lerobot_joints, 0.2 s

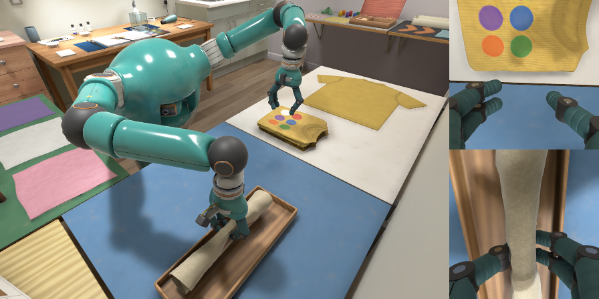R joints 127 60 -91 65 -75 87 28, 654 -237 62, 1 1 -100, -100 -7 -1, 12, tips 0 -13 144, 12 17 145, -12 16 146. L joints 152 79 -104 108 -63 86 56, 485 216 146, 0 0 -100, 100 1 0, 50, tips 0 34 146, 12 -33 146, -12 -33 147. Torso joints 311. Base. Camera 882 -475 576, -55 55 -63, 71 70 -1
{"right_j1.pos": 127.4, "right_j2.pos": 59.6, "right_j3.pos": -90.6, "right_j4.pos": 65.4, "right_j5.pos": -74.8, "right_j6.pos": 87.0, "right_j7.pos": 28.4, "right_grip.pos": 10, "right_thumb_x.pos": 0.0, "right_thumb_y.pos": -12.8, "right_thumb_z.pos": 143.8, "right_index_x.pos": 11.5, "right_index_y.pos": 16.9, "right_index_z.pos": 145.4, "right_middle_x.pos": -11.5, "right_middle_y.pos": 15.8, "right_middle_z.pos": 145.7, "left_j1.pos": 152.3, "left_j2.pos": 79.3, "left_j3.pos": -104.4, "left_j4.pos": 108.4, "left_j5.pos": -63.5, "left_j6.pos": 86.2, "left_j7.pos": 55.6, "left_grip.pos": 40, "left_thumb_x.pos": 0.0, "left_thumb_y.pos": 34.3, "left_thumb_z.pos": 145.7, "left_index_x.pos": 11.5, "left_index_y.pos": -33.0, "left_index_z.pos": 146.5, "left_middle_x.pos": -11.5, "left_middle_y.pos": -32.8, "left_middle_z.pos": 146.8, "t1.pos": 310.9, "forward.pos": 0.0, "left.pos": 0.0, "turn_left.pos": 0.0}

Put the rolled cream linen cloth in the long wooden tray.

{"right_j1.pos": 126.2, "right_j2.pos": 57.9, "right_j3.pos": -90.7, "right_j4.pos": 62.6, "right_j5.pos": -75.2, "right_j6.pos": 86.1, "right_j7.pos": 27.1, "right_grip.pos": 0, "right_thumb_x.pos": 0.0, "right_thumb_y.pos": -5.3, "right_thumb_z.pos": 140.6, "right_index_x.pos": 11.5, "right_index_y.pos": 11.5, "right_index_z.pos": 143.5, "right_middle_x.pos": -11.5, "right_middle_y.pos": 9.6, "right_middle_z.pos": 143.7, "left_j1.pos": 152.3, "left_j2.pos": 79.4, "left_j3.pos": -104.4, "left_j4.pos": 108.4, "left_j5.pos": -63.5, "left_j6.pos": 86.2, "left_j7.pos": 55.5, "left_grip.pos": 40, "left_thumb_x.pos": 0.0, "left_thumb_y.pos": 34.7, "left_thumb_z.pos": 145.3, "left_index_x.pos": 11.5, "left_index_y.pos": -33.6, "left_index_z.pos": 146.6, "left_middle_x.pos": -11.5, "left_middle_y.pos": -33.7, "left_middle_z.pos": 146.9, "t1.pos": 310.9, "forward.pos": 0.0, "left.pos": 0.0, "turn_left.pos": 0.0}
